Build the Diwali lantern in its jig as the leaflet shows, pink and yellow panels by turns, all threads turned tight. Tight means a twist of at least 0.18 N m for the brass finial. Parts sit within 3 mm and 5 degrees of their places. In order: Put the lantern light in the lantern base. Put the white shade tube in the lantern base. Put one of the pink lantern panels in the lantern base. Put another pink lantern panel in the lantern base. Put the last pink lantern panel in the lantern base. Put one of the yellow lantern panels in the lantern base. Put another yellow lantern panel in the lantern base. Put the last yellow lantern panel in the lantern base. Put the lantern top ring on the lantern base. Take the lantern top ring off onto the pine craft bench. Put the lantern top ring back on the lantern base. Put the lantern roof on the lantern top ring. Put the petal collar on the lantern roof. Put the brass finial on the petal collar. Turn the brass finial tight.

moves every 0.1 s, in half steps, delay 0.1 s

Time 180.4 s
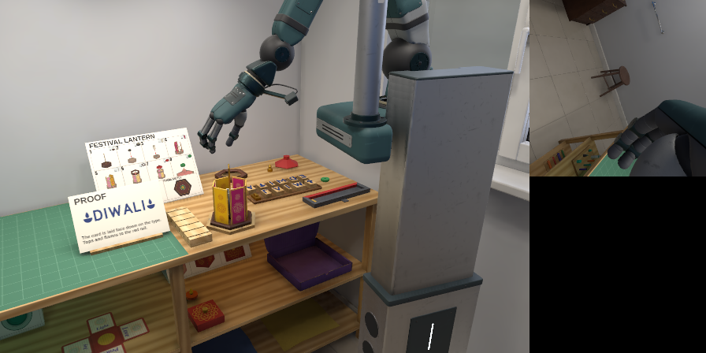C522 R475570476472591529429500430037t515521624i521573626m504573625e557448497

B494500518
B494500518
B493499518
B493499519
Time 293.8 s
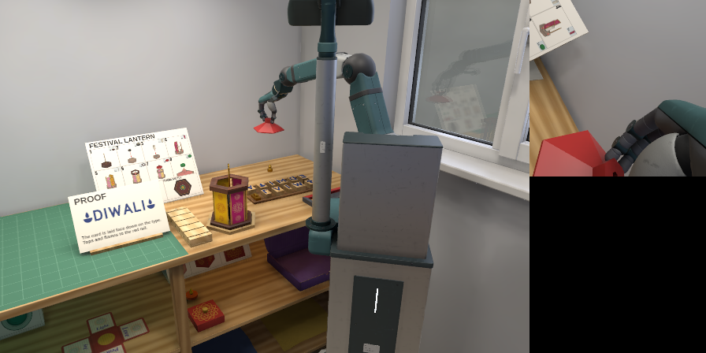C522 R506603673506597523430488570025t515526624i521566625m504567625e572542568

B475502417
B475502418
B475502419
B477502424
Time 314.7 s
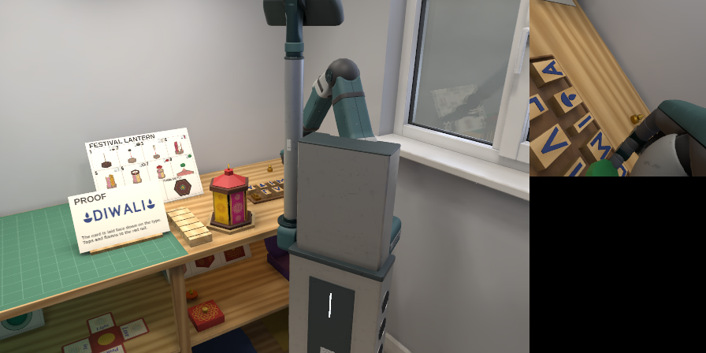C522 R523655657514598516442495581024t515515624i515564626m507545563e558545568

R441474404498480501500
R446474404498480501500
R451474406498480501500
R458478411498482501500
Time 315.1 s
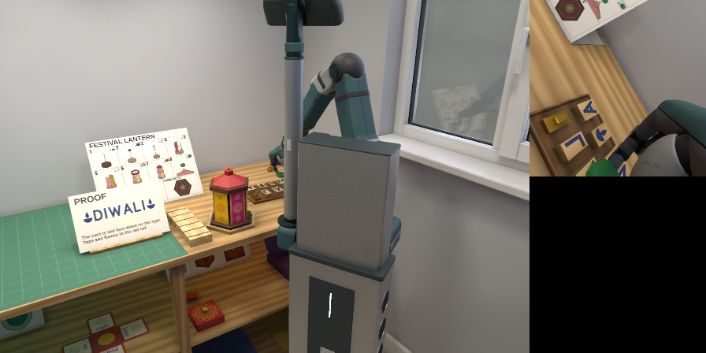C522 R512650638512598518431495573024t515515624i515564626m507545563e559540555

R468482427498486501500
R478486446498490501500
R485492470498494501500
Rt500510499i501490497
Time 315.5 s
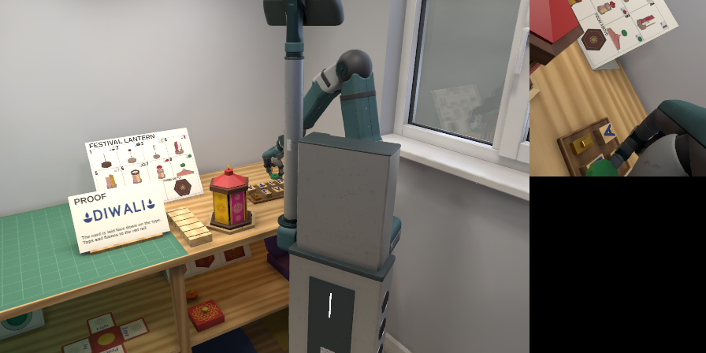C522 R506646625510598519425495566024t515515624i515564626m507545563e562537544

Rt500507500i500493499
Rm500500501
R497496499500498500500i501493498m500499502
R485486492500494500500
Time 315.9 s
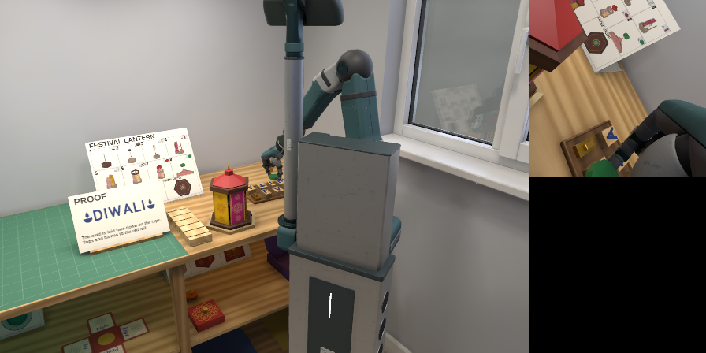C522 R506646624510598519424495565024t515515625i515564626m507545564e562537544

R466472486500490500500
R447458475500486500500
R434448466497482499500
R426442459497480499500
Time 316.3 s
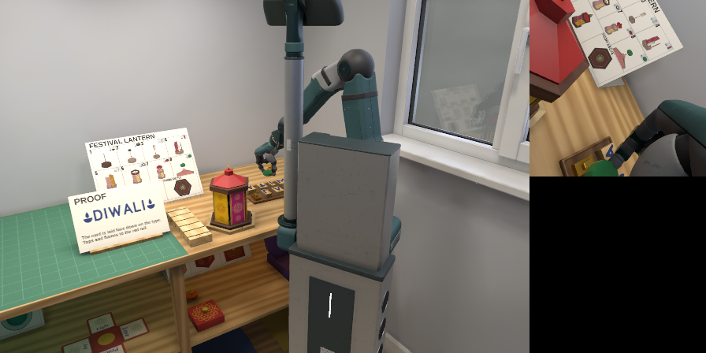C522 R498640621509598519420496560024t515515625i515564626m507544565e563536542

R423440453500480500500t501509499i501492498
R424438451500478500500t501510499i501491498
R424438446500478500500t501512498i502490497m500501499
R425438443498480501500t501513498i502489497
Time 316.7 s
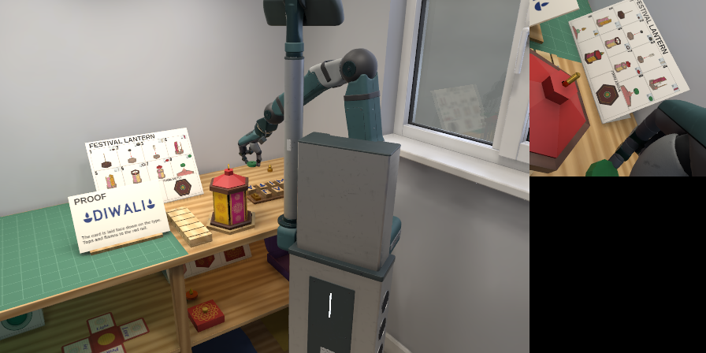C522 R483627613507598520412497547024t515515625i515564626m507544565e564536538

R428442440498480501500t501514498i502487496m500501498
R431452438498480501500
R439466441500482500500
R459496458500488500500
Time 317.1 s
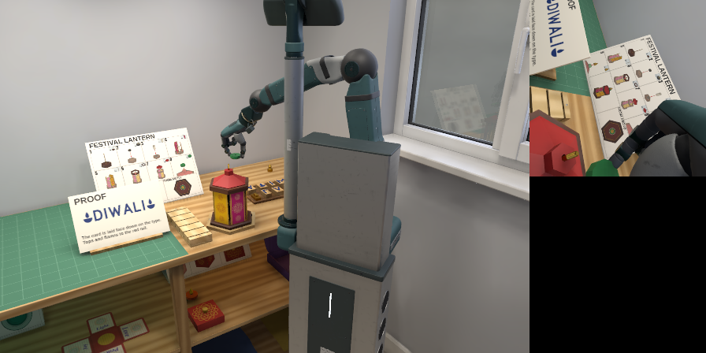C522 R469617602504598521406497534024t515516624i515564626m507545563e564536536

R480524477500494500500
R490526489t501512498i502489497
Rt500508499i501492498
R498500496500500500500t500507499i501493498m500500501
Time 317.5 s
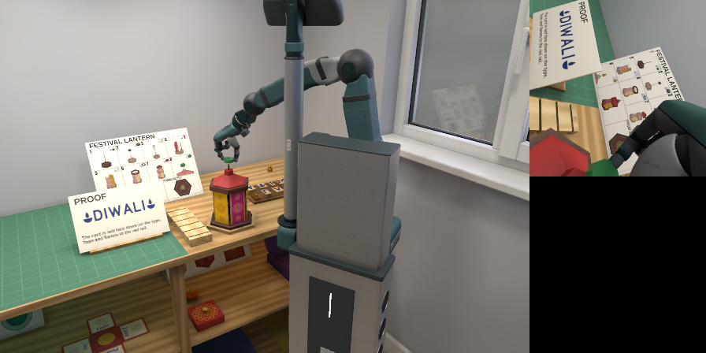C522 R465619598504598521405497530024t515515624i515564626m507545563e561536537

R501500497m500499502
hold
R499502498i501493499m500499502
R499504498
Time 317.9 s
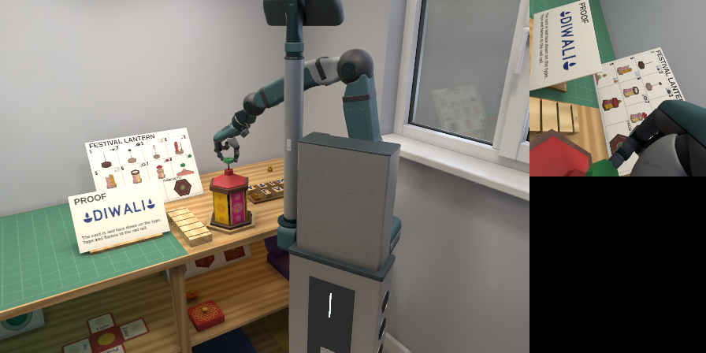C522 R465620597504598521405497530024t515515624i515564626m507544564e561536537

R501508497
R502510499
R500510500
R500510500
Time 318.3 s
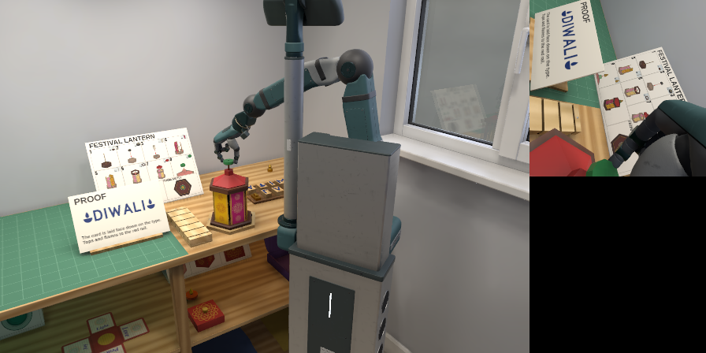C522 R465621597504598521405497530024t515515624i515565626m507544565e561536537

R500510500
R500510500500500500500
R500510500
R500510500
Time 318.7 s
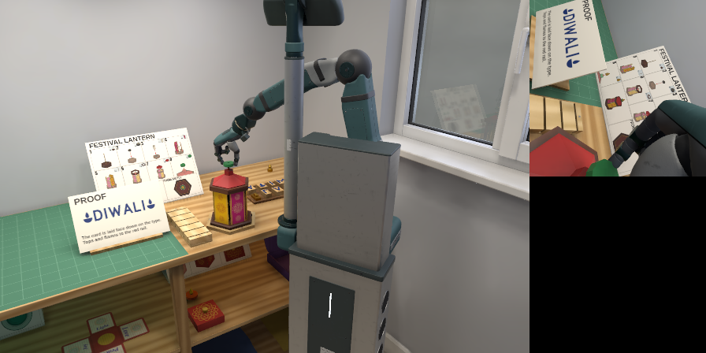C522 R465623597504598521405497530024t515515624i515565626m507544565e560536538

R502510499
R502510499
R500510500
R500510500
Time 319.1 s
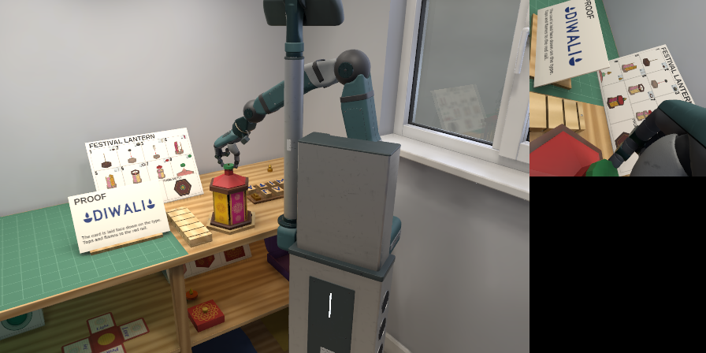C522 R465625597504598521405497530024t515515624i515565626m507544565e559536538

R500510500
R500510500
hold
Ri501492498
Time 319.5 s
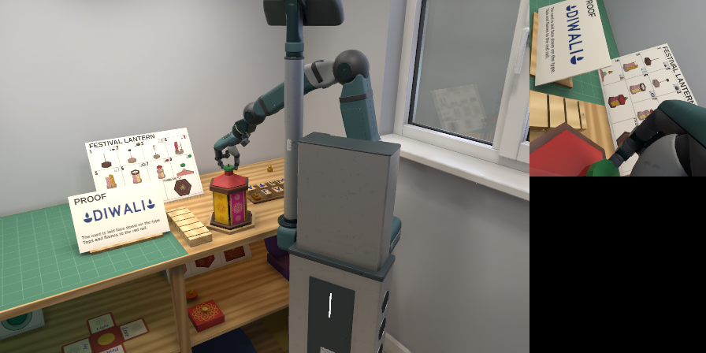C522 R465627597504598521405497530024t515515624i515564626m507544565e559537539

Rt501509499i501491497
Rt501510499i501490497m500501499
Rt501508499i501492498
Rt500503500i500497500m500500499
Rt500499500i500501500m500499501
Rt500497500i500503500
Rt500495500i500505500
Rt500484500i500524499m500501503
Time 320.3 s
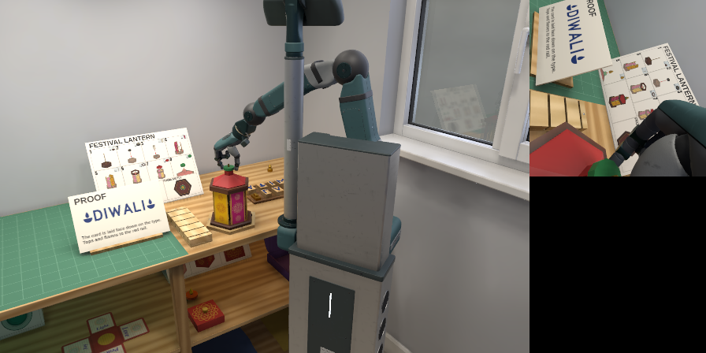C522 R465628597504598521405497530027t515513624i515566626m507544565e558537539

Ri500524499m499500504
Rt501493500i501517499m499500506
Rt501503500m499500506
hold
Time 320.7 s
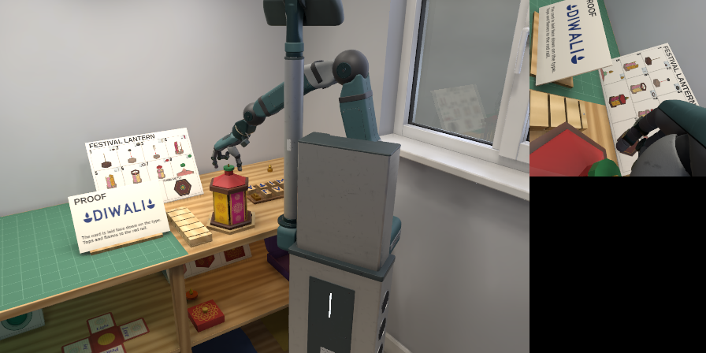C522 R465628597504598521405497530051t515500624i515590625m506544571e558537539

hold
Ri500499500
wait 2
R500496500m500500501
R500476500
R501458506498504501500
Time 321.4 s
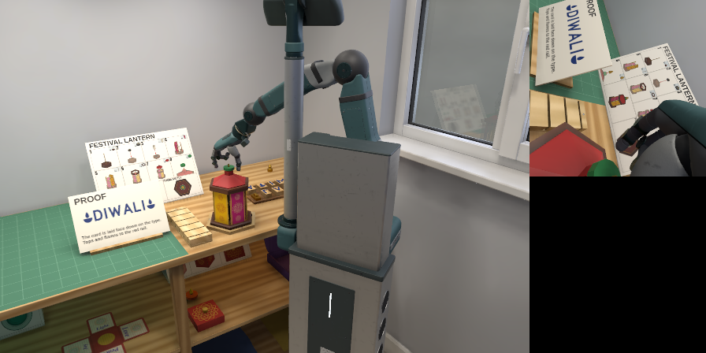C522 R465627597504598521405497530047t515504625i516589625m506544574e558537539

R498470532496514504500
R494496561493524508500
R493518581490532512500
R496524591488536512500
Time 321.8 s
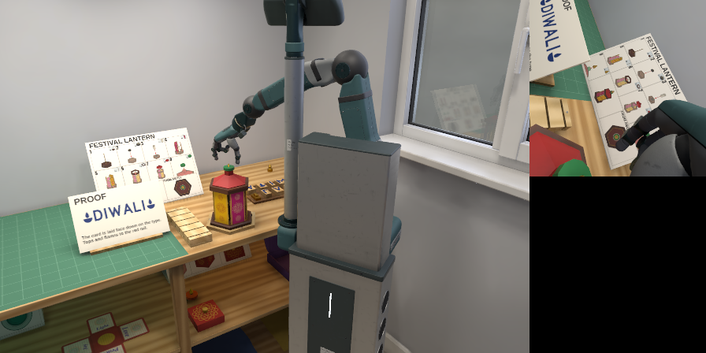C522 R464623605502599516409495541047t515504625i516589625m506544574e558537540

R502528595489536514500
R506528598492536515500
R510530600492536515500
R515528602492536515500
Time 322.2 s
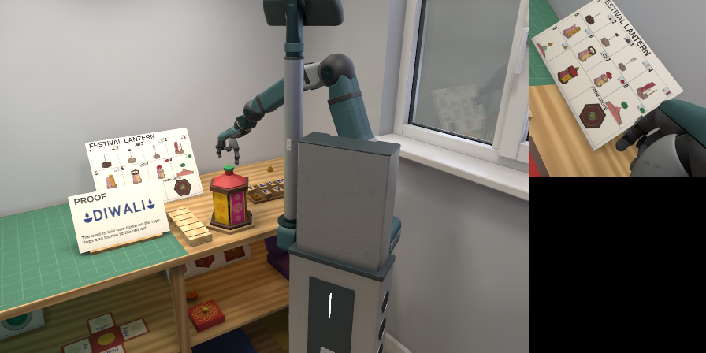C522 R464629626494599508425490566047t515504625i516589625m506544574e549541551

R519528602492536515500
R522528603493536517500
R527530603493536517500
R532530605493536517500
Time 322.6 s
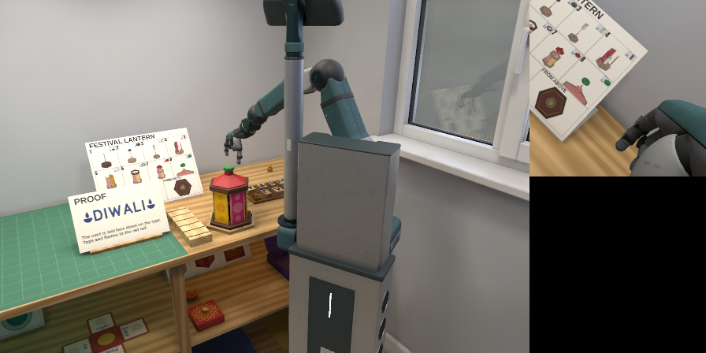C522 R467634643486599505443488581047t515504625i516589625m506544574e546544559

R536530605494536519500
R539530606494536519500
R546530607494536519500
R550530605495534518500
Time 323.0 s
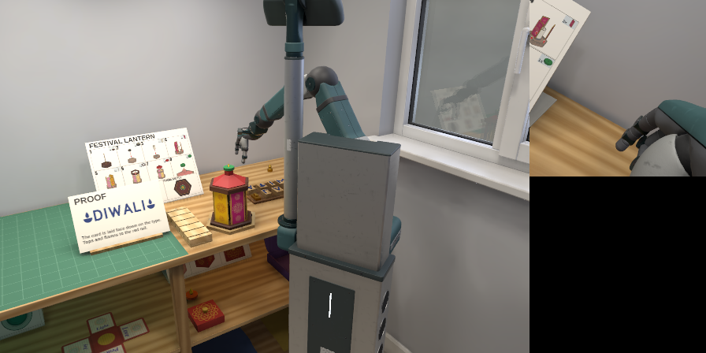C522 R473640664475597504466487593047t515504625i516589625m506544574e544551571

R554530605496534520500
R557530601496534520500
R561530601496534520500
R565530599496534520500
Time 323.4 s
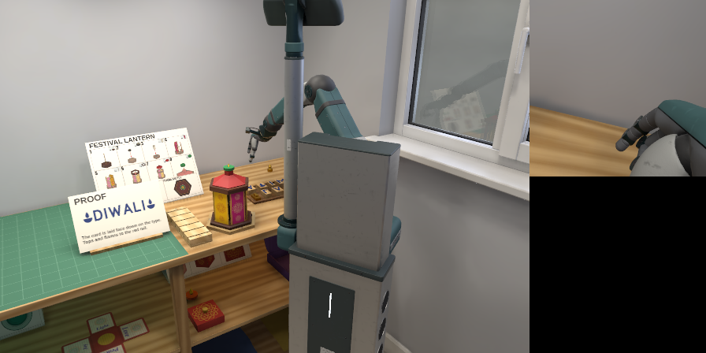C522 R485647687462592509495488599047t515504625i516589625m506544574e544561585

R568530596496532520500
R571530594498532519500
R574530591498532519500
R576530590499532521500
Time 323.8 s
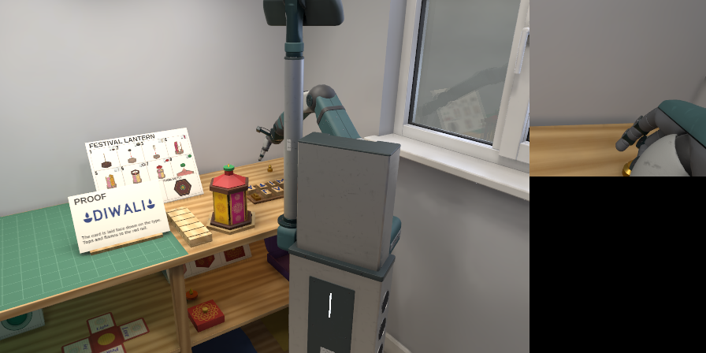C522 R496652704454588515515491598047t515504625i516589625m506544574e547568593

R575532583500530518500
R570538573499526516500
R551542548501518511500
R528544524501510506500
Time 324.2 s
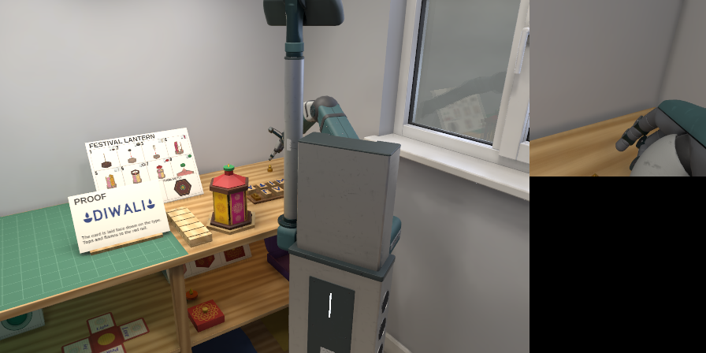C522 R510659720447582523535496594047t515504625i516589625m506544574e551579602

R513528509
R505512502
hold
hold
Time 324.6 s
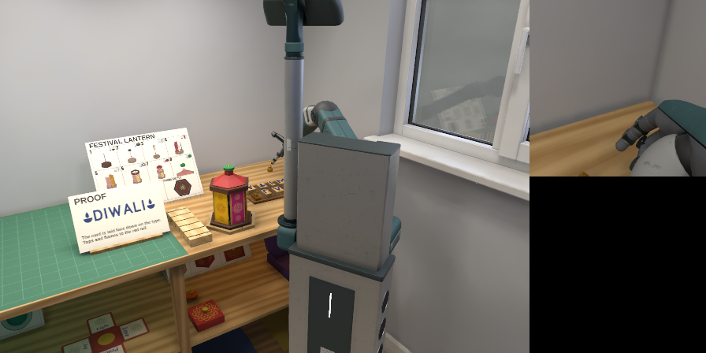C522 R512664721447581525537496593047t515504625i516589625m506544574e552584605

Rt500505500i500493500
Rt500511500i500487500
Rt500511500i500488500
Rt500510500i500495500
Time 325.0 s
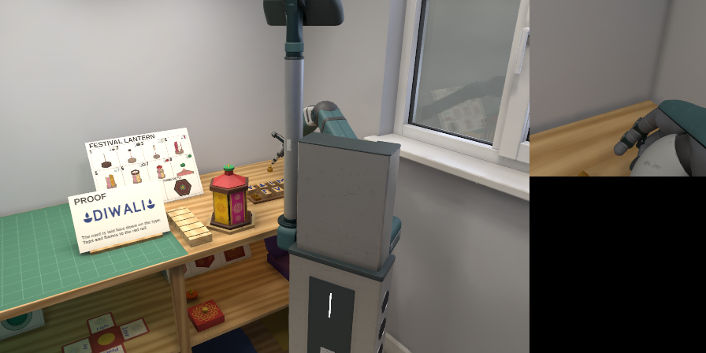C522 R512664721447581525537496593036t515511625i516580625m506544574e552584605

Rt500502500i500497500
Rt500502500
Rt500499500
Rt500505499i500494499m500500499
Rt500502500i500498500
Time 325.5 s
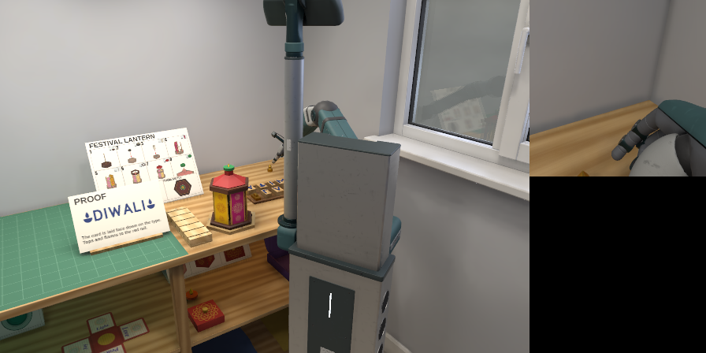C522 R512664721447581525537496593028t515516625i516575625m506544574e552584605

Rt500506499i500495499m500500498
R499500503t499499500i499503500m500500501
R486510516500498500500
R469524529502496499500
R463536534t500499500
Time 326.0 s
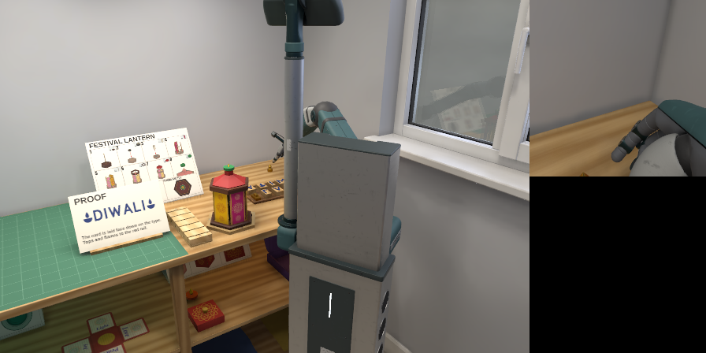C522 R511664723447581525537496593024t515519624i515574625m506544574e552586606

R467538532
R481540521501498502500
R493542508
R499540503
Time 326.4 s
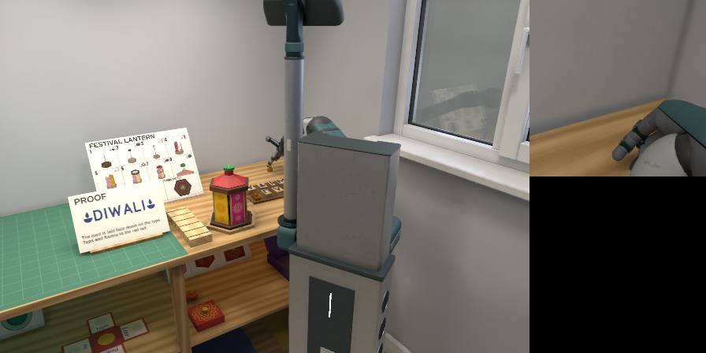C522 R505672729446581524535496594026t515518624i515575625m506544575e549600610

R501536502
R502524499500500500500
R502510499
hold
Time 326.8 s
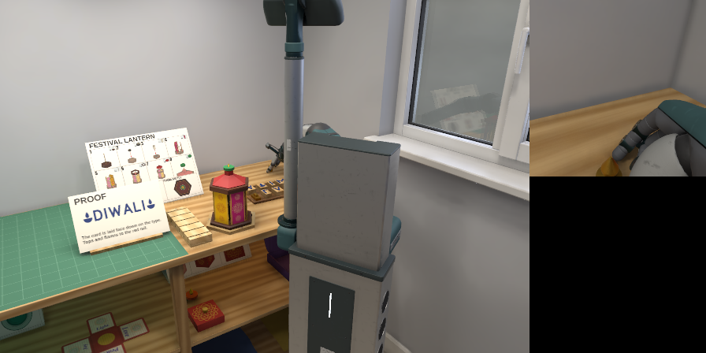C522 R505679729446581524535495594026t516519624i515575625m506544575e548605611

hold
Rt499504500i500496500
hold
Rt499504500
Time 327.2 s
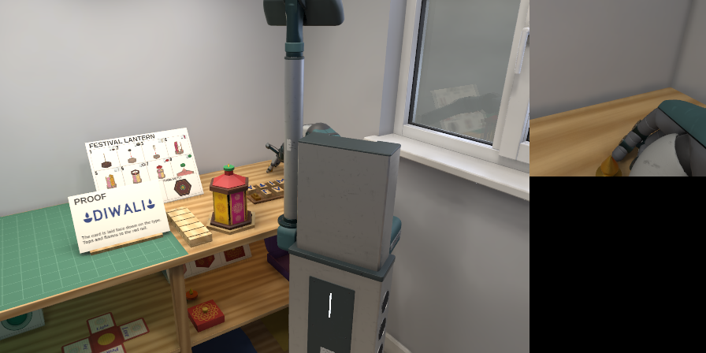C522 R505679729446581524535495594024t516520624i515574625m506544575e548605611

Rt499504500i500496500
Rt499504500
Rt499504500i500496500
Rt499504500i500496500
Rt499504500
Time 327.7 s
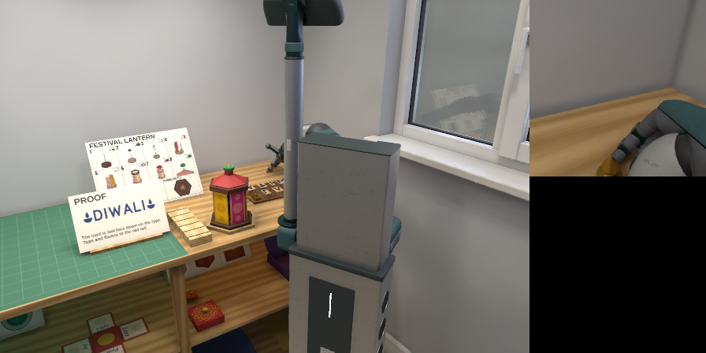C522 R505679729446581524535495594017t517524624i515568625m506544575e548605611

Rt499504500i500496500
Rt498504500i499496500
Rt498505500i500496500
Rt498505500i500501500
Rt498503499i500497499
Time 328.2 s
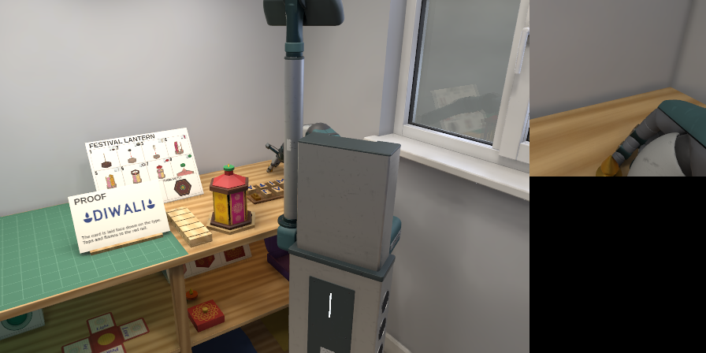C522 R505679729446581524535495594012t517527625i515565625m506544575e548605611

Rt499506498i501493498m500500498
Rt499510497i501489497m500500497
Rm500500497
Rt499511497m500500497
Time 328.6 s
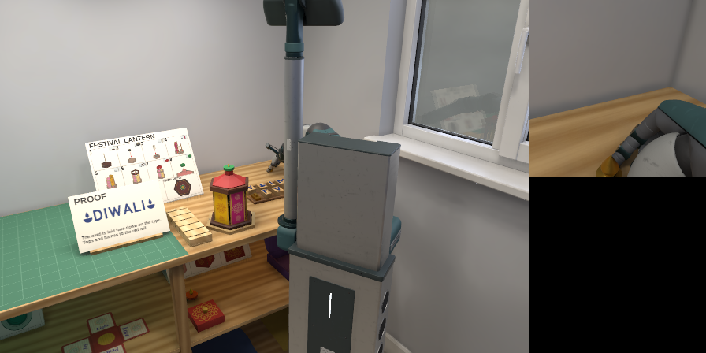C522 R505679729446581524535496594010t517528624i515564625m506544573e548605611

Rm500500497
Rm500500497
Rm500500497
hold
R500498500m500500497
R497480495
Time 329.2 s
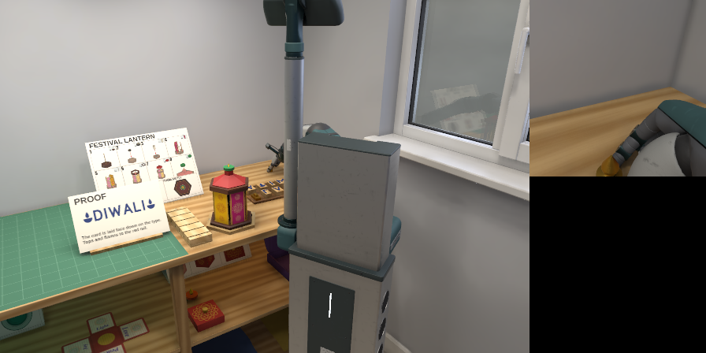C522 R505679729446581524535496594010t517529624i515564625m506544568e548605611

R488458486500498500500t499508498i501492498m500500497
R469448460502494499500t500507498i501493498m500500497
R449452434502490499500t500506499i501494499m500501498
R440456416500488500500t501507498i501493498
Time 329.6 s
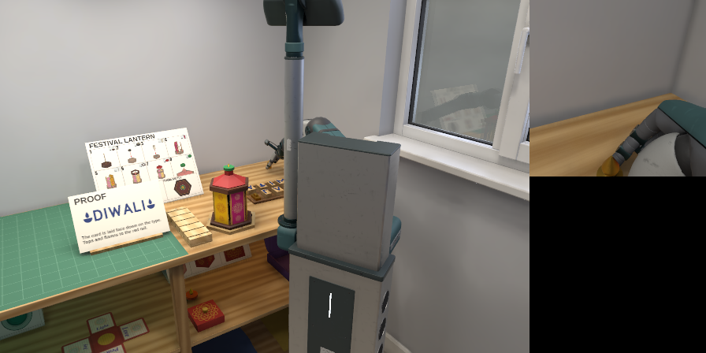C522 R502673725446581523533495594010t516529624i515564625m506544564e547597609

R440458411498488501500t501509498i501492498
R441458409498488501500t501510498i501491498m500500499
R440456407499486498500i502491498
R444454405499486498500t501510497
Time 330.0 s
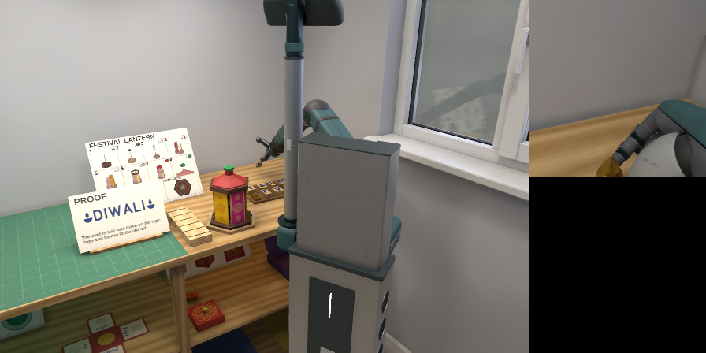C522 R490665708444580519525495597010t516529624i515564625m506545563e544580600

R446454404500486500500i502490497
R449456402498486501500i501490497
R452456399497486499500
R456454399497486499500
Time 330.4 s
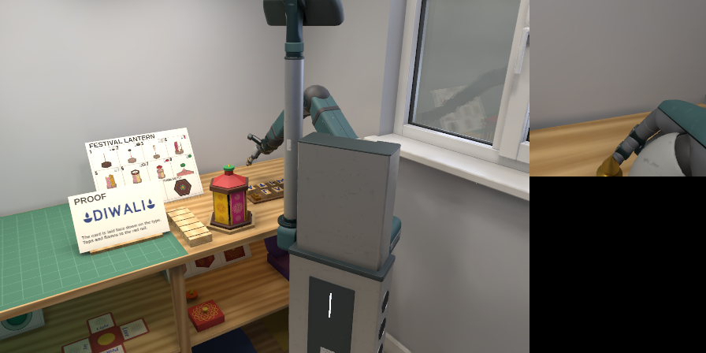C522 R480656689442581514516494599010t516529624i516564625m506545562e541566589

R458454398500486500500
R463454398500486500500
R466452396500486500500
R470452394497486499500
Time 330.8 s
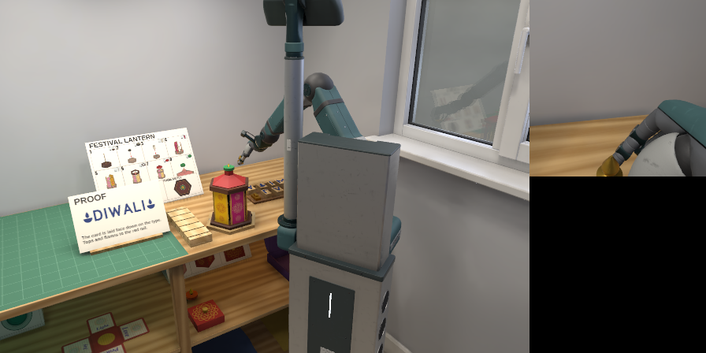C522 R471646666441581508505494600010t516529624i515564625m506545562e543553573

R474452393497486499500
R476452393500484500500
R481450394500484500500
R484448392500484500500
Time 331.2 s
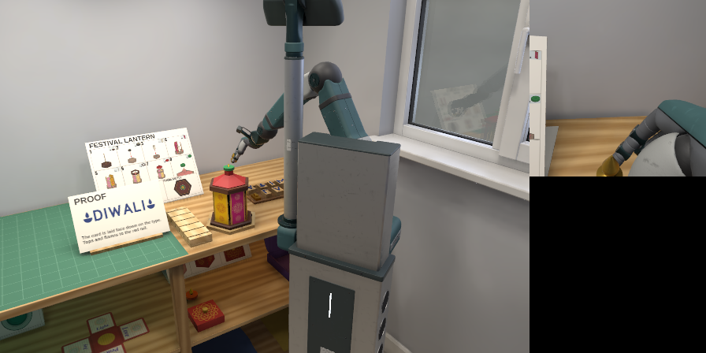C522 R467637648441581502496495600010t516529624i515564625m506545562e546546563

R489450392497484499500
R493450392497484499500
R498448392498484501500
R501446394498484501500
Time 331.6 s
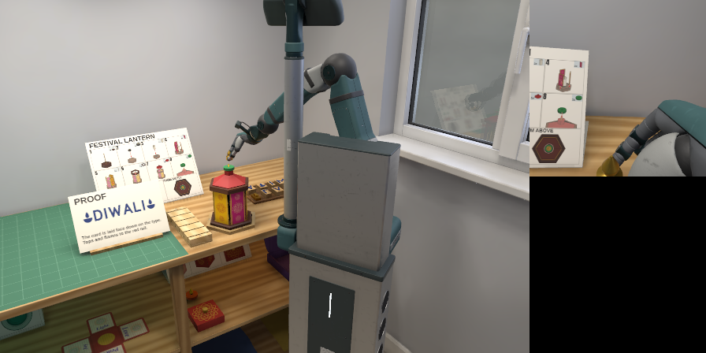C522 R465627627441581496486495599010t516529624i515564625m506545562e554539549

R506448394497484499500
R509456397499484498500
R512470407500486500500t502510498
R508500436498490501500
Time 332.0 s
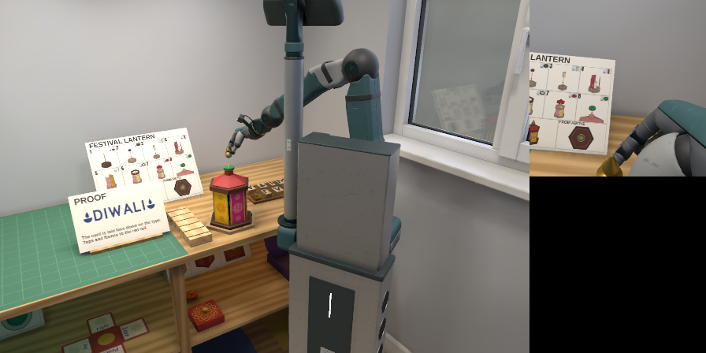C522 R466617606442581490476495597010t516529624i515564625m506545562e566535535

R501526466
R496528488
hold
hold
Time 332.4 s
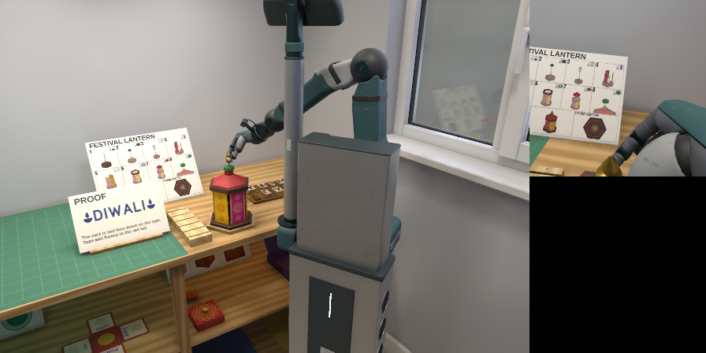C522 R467620598442581487472495596010t517529624i515564625m506545562e569535532

hold
hold
R499500498498500501500
R500502496496502502500
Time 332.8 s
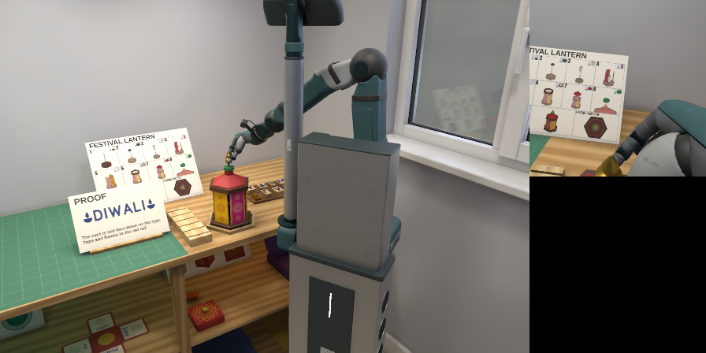C522 R467620597442581487472495596010t518529624i515564625m506545562e569535532

R501506497
R500508500
R500510500
R500510500
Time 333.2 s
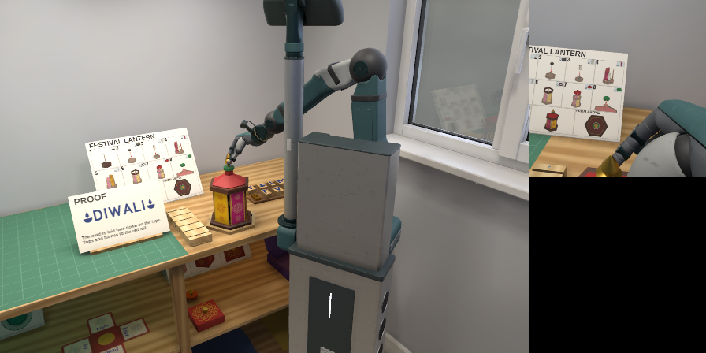C522 R467621597442580486473497596010t518529624i515564625m506545562e569535533

R500510500
R500510500
hold
hold
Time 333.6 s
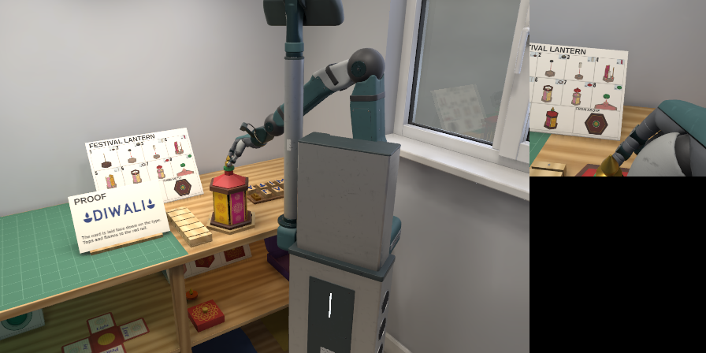C522 R467623597442580486473497596010t518529624i515564625m506545562e567535534

Rt500507498i501493498
Rt500502499i500497499
Rt500499500i500501500
Rt500497500i500503500
Rt500495500i500505500
Rt499492500i500507500m500499505
R500500500t498495500i500505500m500499506
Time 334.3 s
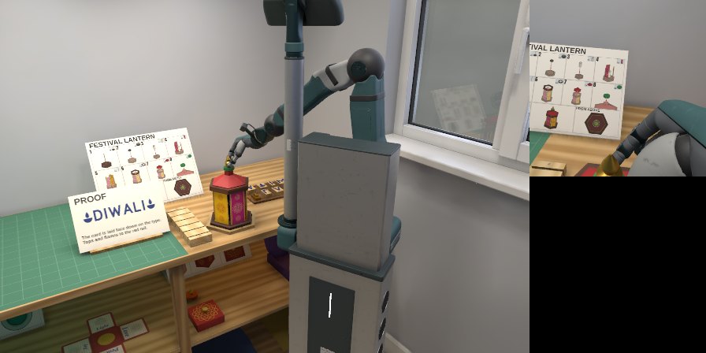C522 R467624597442580486472497596015t517526624i515567625m506545562e567535534

Rm500501507
Rm500500506
Rm500500505
Rm500499504
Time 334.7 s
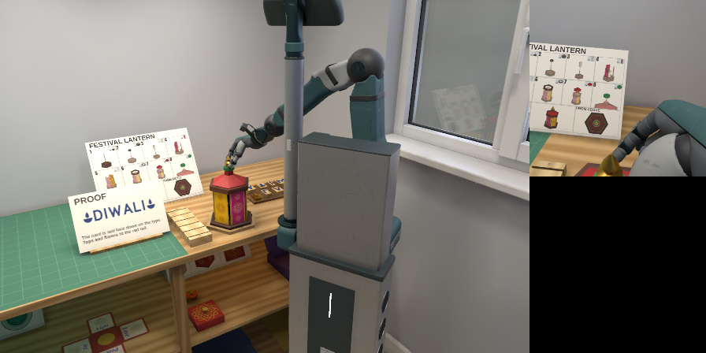C522 R467624597442580486472497596022t516521624i515572625m506545570e567535534

Rm500500502
hold
Rm500500501
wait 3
R503500501
hold
hold
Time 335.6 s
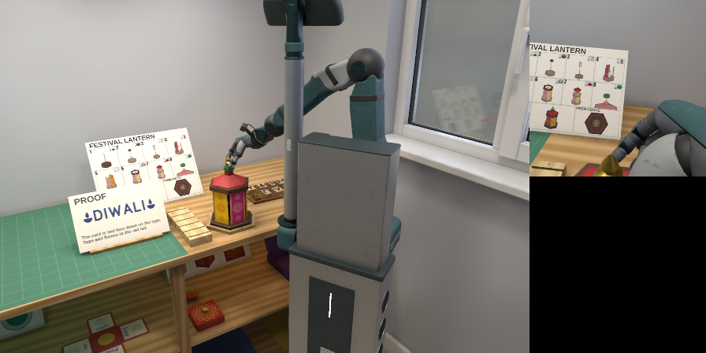C522 R467624597442580486473497596022t516521624i515573625m506543574e567535534

R500500500
R498500501503496496500
R497500499505492493500
R497498499509486487500
R497496499513482482500
